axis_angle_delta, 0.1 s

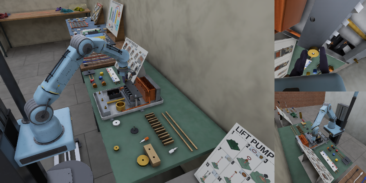R 605 229 104, 1 -1 -100, -70 -71 0, 35. Base. Camera 284 -844 772, 30 77 -57, 92 -38 -3

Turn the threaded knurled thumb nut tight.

position: 0.6 -0.3 -0.1; rotation: 0.02 0.01 1.00 24.5
base: 0.0 0.0 0.0
